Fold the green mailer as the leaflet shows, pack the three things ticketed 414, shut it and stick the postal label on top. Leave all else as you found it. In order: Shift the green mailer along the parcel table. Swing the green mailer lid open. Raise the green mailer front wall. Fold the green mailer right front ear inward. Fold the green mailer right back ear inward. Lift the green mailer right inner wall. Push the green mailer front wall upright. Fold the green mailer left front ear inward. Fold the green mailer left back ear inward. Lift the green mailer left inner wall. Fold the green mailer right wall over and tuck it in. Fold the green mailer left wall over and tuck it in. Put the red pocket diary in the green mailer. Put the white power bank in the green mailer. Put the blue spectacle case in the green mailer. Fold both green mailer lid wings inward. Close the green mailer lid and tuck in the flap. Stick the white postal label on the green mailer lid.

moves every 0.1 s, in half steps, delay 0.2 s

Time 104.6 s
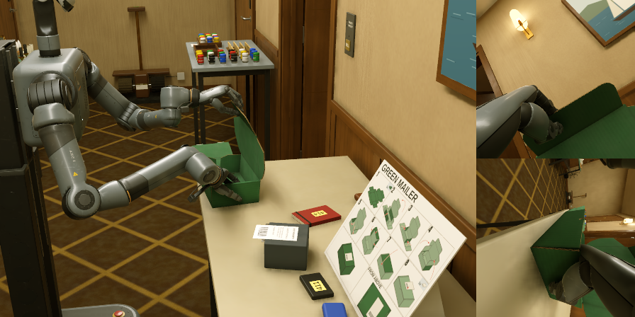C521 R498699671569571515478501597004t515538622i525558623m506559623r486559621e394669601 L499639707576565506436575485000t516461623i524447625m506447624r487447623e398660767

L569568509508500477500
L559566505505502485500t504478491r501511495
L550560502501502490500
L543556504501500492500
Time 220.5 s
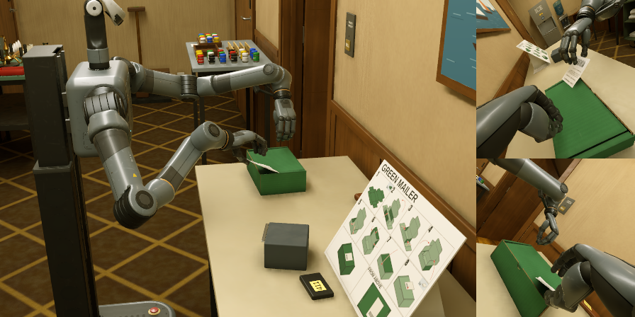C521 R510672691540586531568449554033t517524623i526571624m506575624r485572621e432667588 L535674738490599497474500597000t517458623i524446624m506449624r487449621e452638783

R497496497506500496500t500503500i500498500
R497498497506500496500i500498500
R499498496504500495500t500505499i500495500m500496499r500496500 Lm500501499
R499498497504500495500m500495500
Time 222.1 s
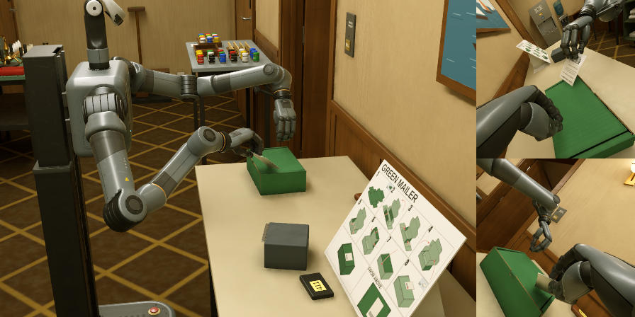C521 R510667691548579538562439549001t517540621i524556623m506558624r487556621e425670587 L535674738490599497474500597000t517457623i524446624m506449625r487449621e452638783

R521470513503500499500m500498500
R524476523504504499500
R528490535511512499500i500498500r500499500
R533500545516518497500t501502500
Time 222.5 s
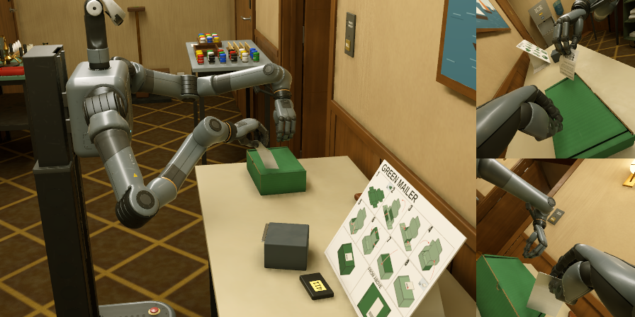C521 R515660693548579539562438548000t517541621i524554623m506557624r487554621e433668589 L535674738490599497474500597000t517457623i524446624m506449625r487449621e452638783

R534504549518518498500t501503500
R535506554518518498500i500497499r500499500
R535506554518520498500t500504499m500498499r500498500e497536592
R535506554518520496500i500496499
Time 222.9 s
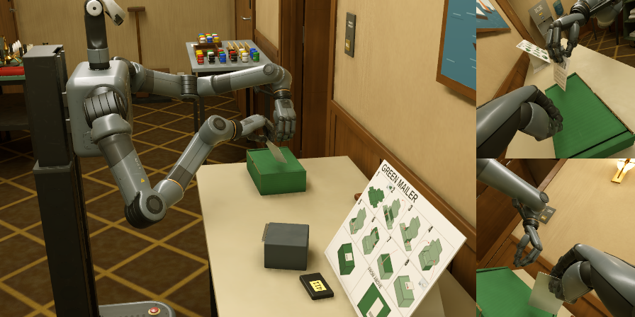C521 R522660703554574541566433533000t517541622i524554624m506556624r487553621e435677604 L535674739490599497474500597000t517457623i524446624m506449625r487449621e452638783

R535506554518518496500
R528506543515514499500e502510564
R516502522507508498500t501504499m500498500
hold
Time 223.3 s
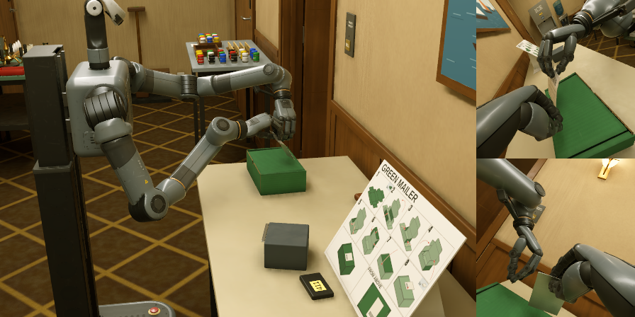C521 R530661715561567543569429515000t517541622i524554624m506556624r487551621e434683624 L535674739490599497474500597000t517457623i524446624m506449625r487449621e452638783

hold
Rt501505498i500496499m500497499r500499500
hold
hold
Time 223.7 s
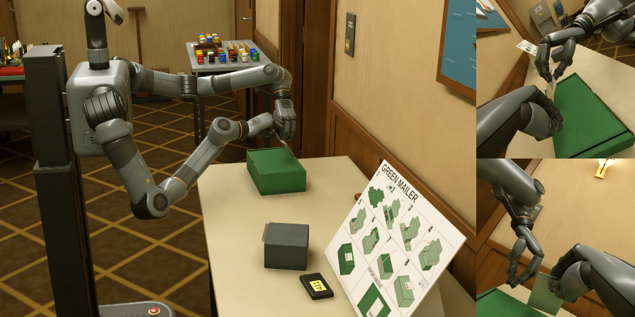C521 R531661716562566542568428512000t517541622i524554624m506556624r487551621e435683627 L535674738490599497474500597000t517457623i524446624m506449625r487449621e452638783

R498500499t500506498
R496500499
hold
Rt501506498
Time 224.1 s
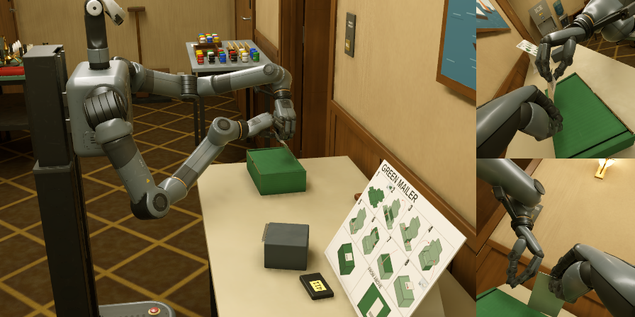C521 R531661716562566542568428512000t517541622i524554624m506555624r487550621e435683627 L535674739490599497474500597000t517457623i524446624m506449625r487449621e452638783

hold
R502502501
R508512501502498501500
R515522501 Lt501497499
R503530499503498505500
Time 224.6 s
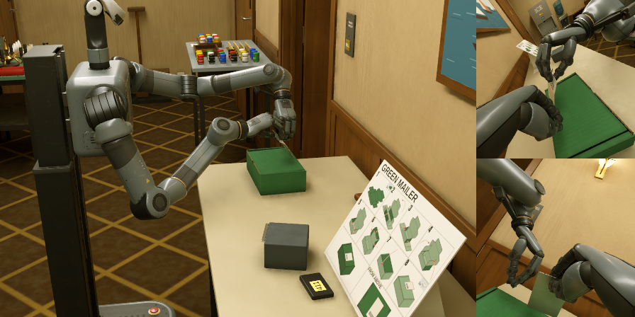C521 R531662716562566542568428512000t517541622i524554624m506555624r487550621e435684627 L535674739490599497474500597000t517457623i524446624m506449625r487449621e452638783

R482530498499498508500
R472532497494498511500
R472532495490498509500
R474536495484494509500 L501500498
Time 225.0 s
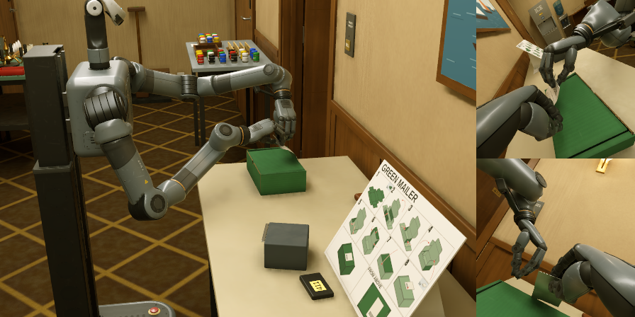C521 R531667716559568544570430513000t517540622i524554624m506555624r487550621e433684626 L536674739490599497474500597000t517457623i524446624m506449625r487449621e452638783

R478536497480492508500 L502500494
R482536498480492508500e517490474 L503502486
R485532499481492506500t501505499m500499500 L504504476
R494520500t500502500i500499500 L506508464
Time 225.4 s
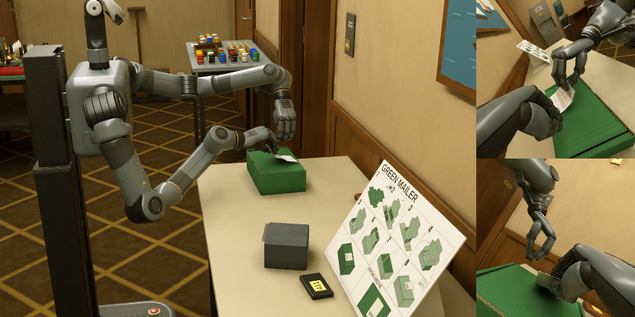C521 R525675715553576538574437522000t517540622i524554624m506555624r487550621e432684622 L536674738490599497474500597000t517457623i524446624m506449625r487449621e452638783

R502504501496498501500t500499500i500501500m500501500 L508512456
R505496504t500498500i500501500r500502500 L508514452e511500480
R506496502t500498500i500502500m500502500r500503500 L508516450
R504496501t500497500i500503500m500503500r500503500 L509516454
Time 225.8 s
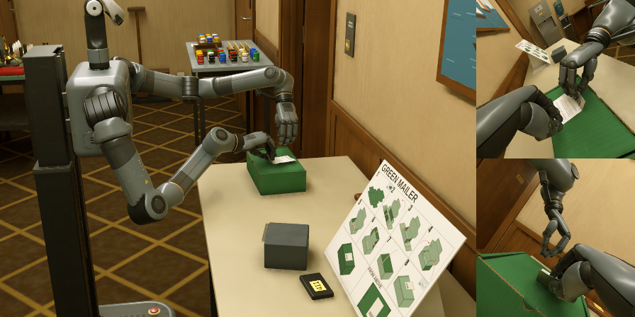C521 R524680715550580533575441530000t517540622i524554624m506555624r487550621e434683619 L537675731490599497474500597000t517457623i524446624m506449625r487449621e454639779

R504496501t500495500i500504500m500505500r500504500 L508520458
L505522474
Rt500496500i500502500m500502500 L501526490
L500528500t500497499
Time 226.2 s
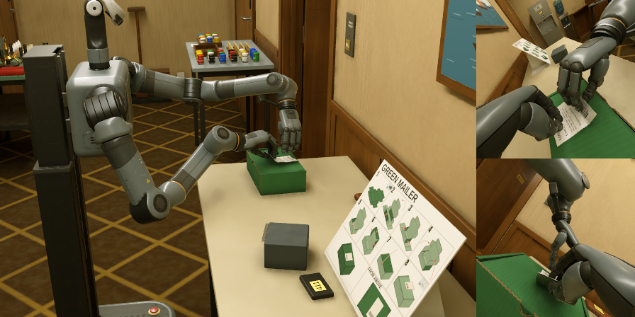C521 R525679715549580533575441531005t517537622i524557624m506559624r487554621e436682620 L539679721490599497474500597000t517457623i524446624m506449625r487449621e457639774

L498526499
L498516499
hold
Rt500501500
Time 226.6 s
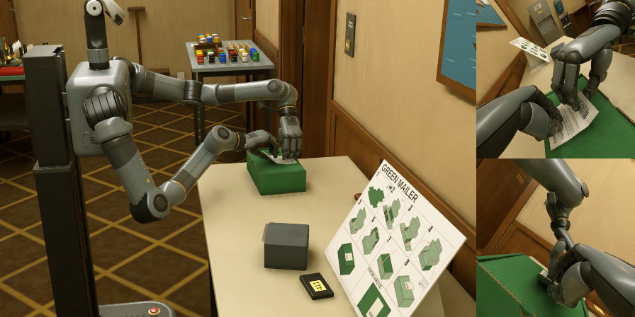C521 R525679715549580533575441531010t517533622i525559624m506561624r487556621e436682620 L539684720490599497474500597000t517457623i524446624m506451623r487449621e457641773

Lt500495499
Lt501491497i500504498m500500501
Rt500501500 Lt501490497i500505498m500501500
Lt500492498i500504499m500500501
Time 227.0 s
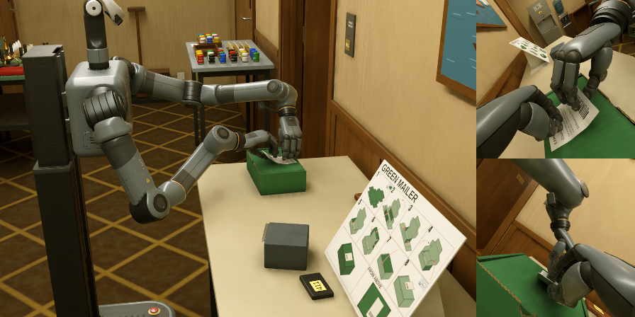C521 R524679715549580533575441531010t517533622i525559624m506561624r487556621e436682620 L539684719491600497474500597000t517458623i524446624m506451623r487449621e456641773

Lt501492497
R504500501 Lt501491496i500506498m500501500
Rt500501500
Lt501491497
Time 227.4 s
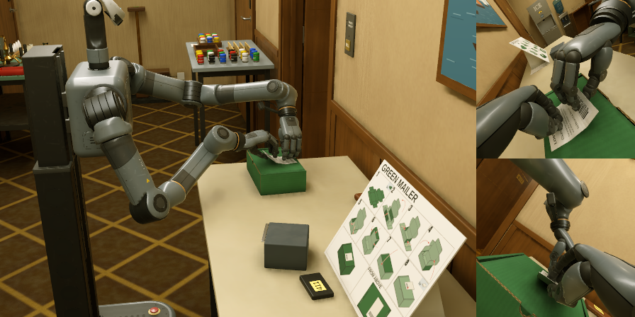C521 R524679715549580533575441531009t517534622i525559624m506561624r487556621e436682620 L539684720491600497474500597000t517456623i524446625m506451623r487449621e456641773

hold
Rt500500499
R494500498
R480496496
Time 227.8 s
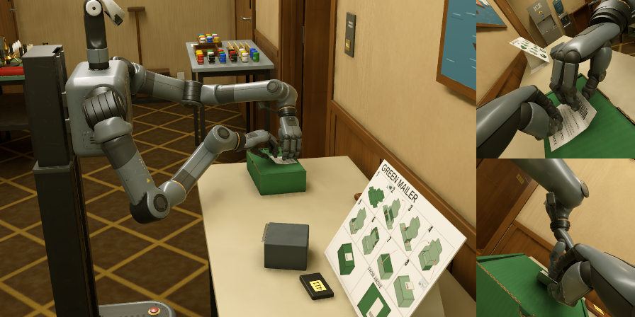C521 R525679715549580533575441531008t517535622i525559624m506561624r487556621e436682620 L539684719491600497474500597000t517456623i524446624m506451623r487449621e456641773

R466492495
R450484492
R447480482497496503500t501491501i501508500m500507500r499511500
R458484467491492508500t501482501i501514500m500513500r498517500
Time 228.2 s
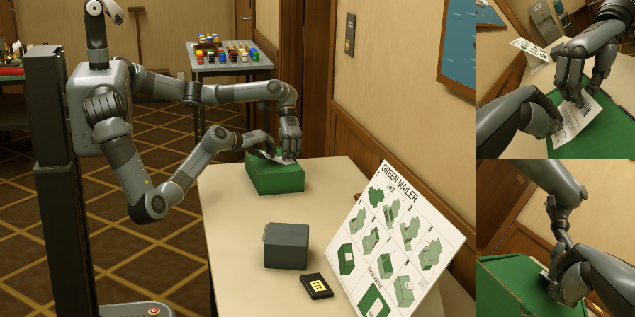C521 R521678715549580533575441531008t516535621i525559624m506561624r487556621e434683619 L539684719491600497474501597000t518456623i524446624m506451623r487449621e456641773

R476492452485486512500t501474501i502518500m500517500r498520500e515474436
R493496441482480515500t500470499i502518500m500516500r498520500e531458422 Lm500501500
R500498437480478516500t500475498m500512500r499512500e536448419
R501498435478478516500t500484498r499507500
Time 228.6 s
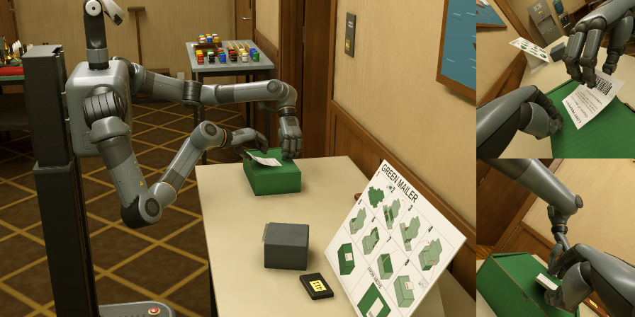C521 R512675708544584531575447538037t518519623i526572624m506573624r485572621e432681610 L539684719491600497474500597000t517456623i524446624m506451623r487449621e456641773

R500498449483482513500
R501498477491492508500t499498500
Rt499502501i500501501
R501502503t499505501
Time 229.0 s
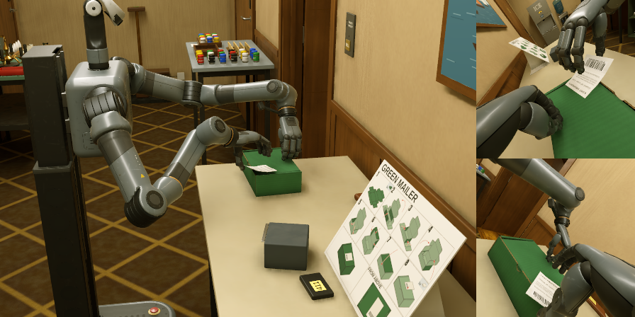C521 R511675695531592524573461556074t517494621i527584624m506585624r484585621e438670594 L539684719491600497474500597000t517456623i524446624m506451623r487449621e456641773

Rt500508501
Rt500509501
Rt500508500
Rt500507500
